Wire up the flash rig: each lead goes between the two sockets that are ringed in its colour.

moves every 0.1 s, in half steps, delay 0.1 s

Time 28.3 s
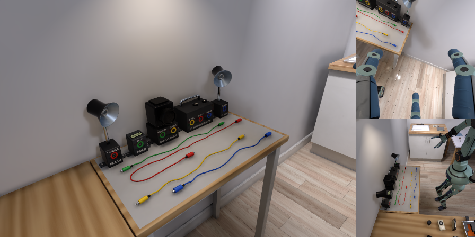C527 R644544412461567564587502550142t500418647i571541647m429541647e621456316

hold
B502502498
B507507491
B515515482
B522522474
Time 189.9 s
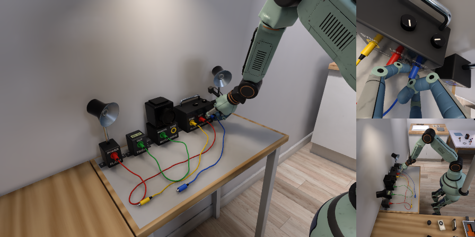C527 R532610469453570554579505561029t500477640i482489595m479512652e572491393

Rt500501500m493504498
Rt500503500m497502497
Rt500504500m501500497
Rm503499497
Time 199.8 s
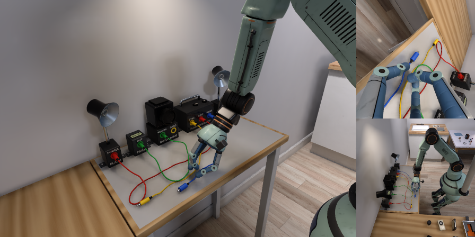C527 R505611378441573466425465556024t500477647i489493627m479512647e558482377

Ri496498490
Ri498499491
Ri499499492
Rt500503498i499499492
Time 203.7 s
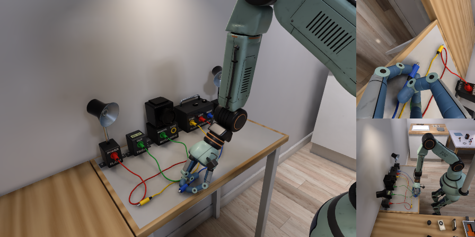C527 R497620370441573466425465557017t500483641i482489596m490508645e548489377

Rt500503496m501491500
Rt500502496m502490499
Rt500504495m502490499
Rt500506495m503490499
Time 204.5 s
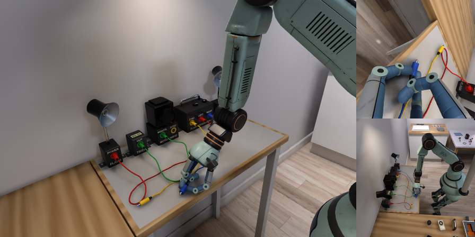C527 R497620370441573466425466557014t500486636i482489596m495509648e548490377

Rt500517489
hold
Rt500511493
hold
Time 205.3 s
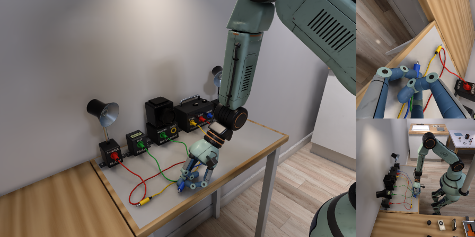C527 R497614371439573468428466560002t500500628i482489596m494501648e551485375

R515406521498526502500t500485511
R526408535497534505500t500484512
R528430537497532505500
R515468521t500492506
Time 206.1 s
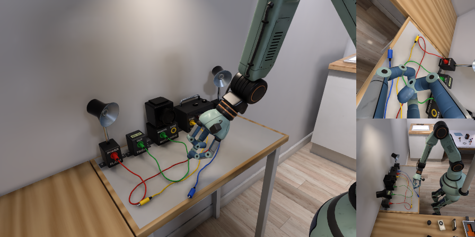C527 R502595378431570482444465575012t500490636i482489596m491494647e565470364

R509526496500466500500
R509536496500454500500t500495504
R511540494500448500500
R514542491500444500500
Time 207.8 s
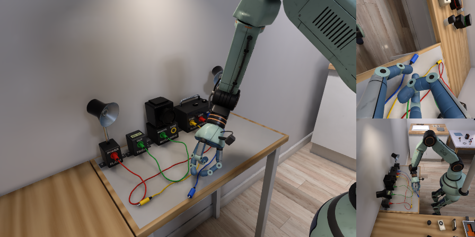C527 R508610374458571444409465523021t500484640i482489596m483509647e555487380

hold
hold
Rm499500500
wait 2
R491508479
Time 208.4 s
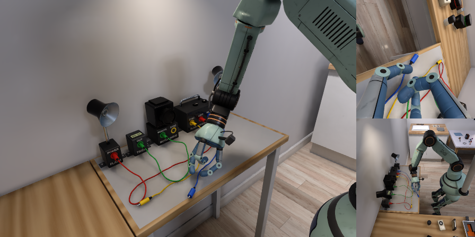C527 R508610374458571444409465523024t500484640i482489596m479512647e555487380

R481516461
R478528454
R481534461498502500500
R490536473
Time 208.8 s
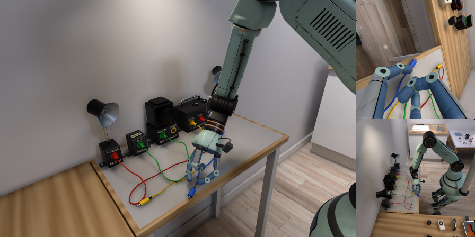C527 R504615366458571443409465523024t500484640i482489596m479512647e550490379

R496532489500500500500
R499518496
R500508498m495500501
Rm489498503
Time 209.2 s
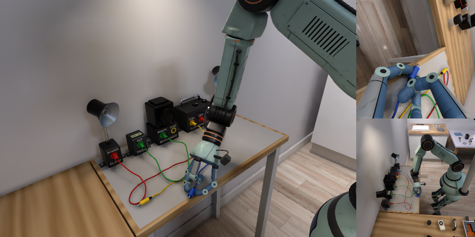C527 R503620364457571443410464524022t500484640i482489596m484513645e548492380

Rm484497504
Rm501489502
Rm510488497
hold
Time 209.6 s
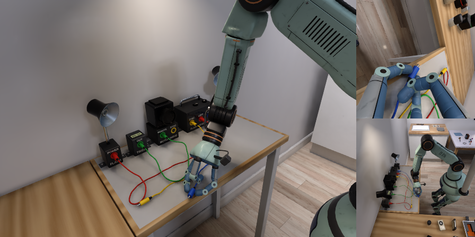C527 R503620364457571444410464524018t500484641i482489596m488509645e548492380

Rt500501499m506492497
Rt500503496m504492498
Rt500503496m504492498
Rt500503496m505491498
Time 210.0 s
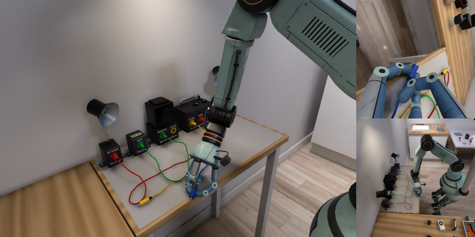C527 R503620364457571443410465524017t500483639i482489596m491507645e548493380

Rt500505495m505491498
Rt500508494m506490498
Rt500511493
hold
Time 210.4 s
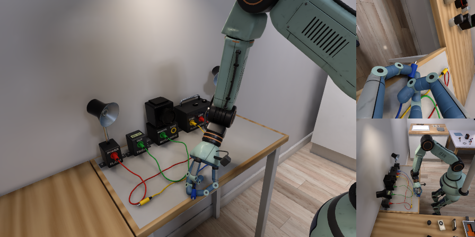C527 R503620364457571443410465524015t500483637i482489596m493507647e548493380

hold
hold
Rt500503502
Rt500505501
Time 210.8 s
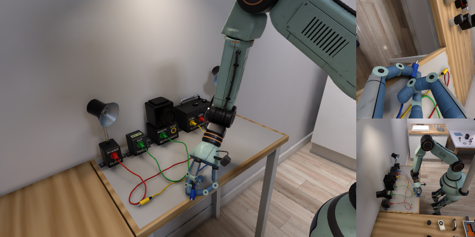C527 R503620364457571443410465524015t500485637i482489596m493508647e548493380

R499496504t500508499
R489480517500504500500t500510495m504489496
R484460532500512500500t500511493m505489497
R497436542498526502500t500509493
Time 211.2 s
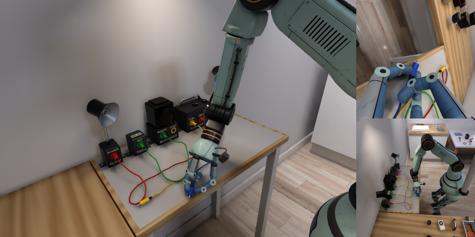C527 R502617366456571444410465526015t500485640i482489596m494508648e548492380

R512424548497542503500
R531434561497550503500
R545454574497552505500
R551474583497550505500
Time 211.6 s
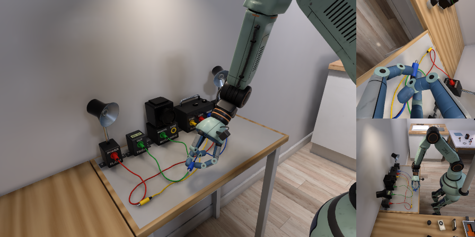C527 R505603379440569459423464553015t500486638i482489596m494509649e559481376

R549486586498548502500
R549492586500546502500
R551494587500546502500
R553494587498546502500
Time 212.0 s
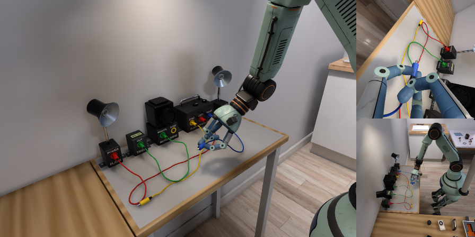C527 R517599401427566486451463579015t500486638i482489596m494509649e572477379

R551494587498544502500
R549496586500544502500
R549498588502546502500
R551500585502546500500
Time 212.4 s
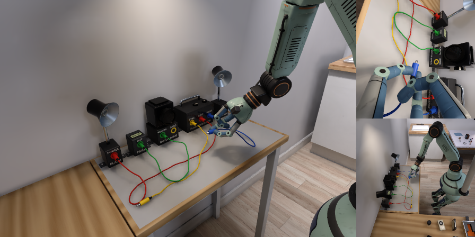C527 R529598420424565511481463591015t500486638i482489596m494509649e579477382

R551502585500546498500
R549504588500546498500
R547504588500544498500
R547506586499544496500
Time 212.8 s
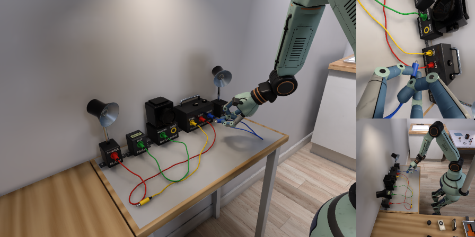C527 R540599440433566534511464592015t500486638i482489596m494509649e583478384

R549506588499546496500
R549506588499546496500
R547508588499548496500
R543512587499550496500
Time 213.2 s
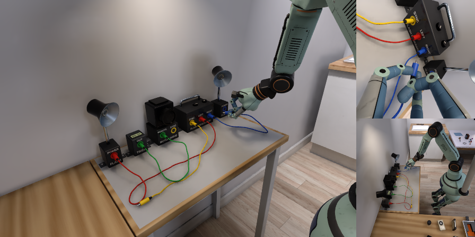C527 R552601460449567554541464584015t500486638i482489596m494509649e584481387

R538518584499552496500
R528530574499556496500
R516538554498552498500
R500540531498544498500
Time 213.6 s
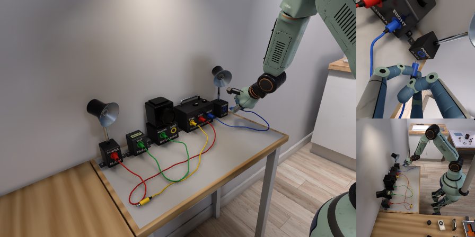C527 R559607476474569567569465563015t500486638i482489596m493510649e580487392

R493534514498532498500
R493520504500518498500
hold
hold
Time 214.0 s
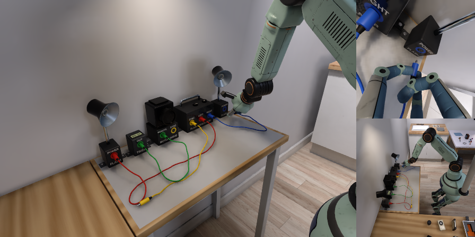C527 R559611478485570570578465552015t500486638i482489596m493510649e575490394

hold
hold
hold
hold
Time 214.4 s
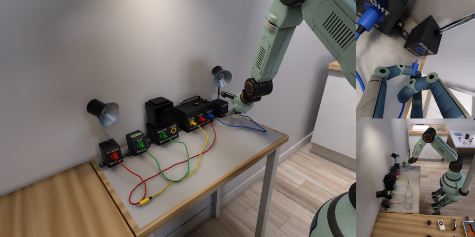C527 R559611477485570570578465552015t500486638i482489596m493510649e575490394

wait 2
Rt500502501
Rt500505499
Rt500508497
Rt500512493m506489496
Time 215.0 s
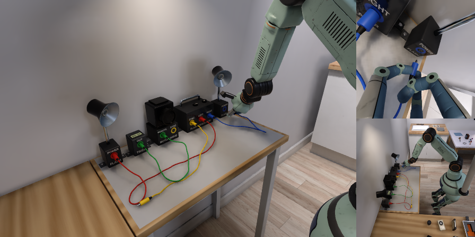C527 R559611477485570570578465552015t500484640i482489596m494508649e575490394

hold
hold
hold
hold
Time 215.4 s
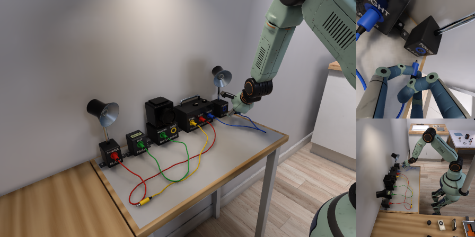C527 R559611477485570570578465552014t500487639i482489596m494510650e575490394

hold
R493500506503504503500
R484498512507506505500
R483498514508506507500
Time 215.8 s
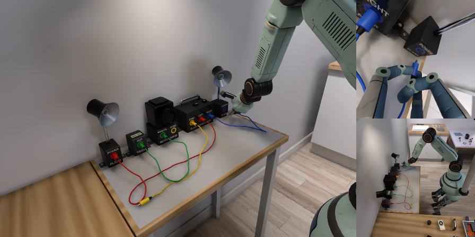C527 R558611478485569571579465550014t500487639i482489596m494510650e574491394

R486498513507506505500
R490500510
R491500508
R493500508500500502500
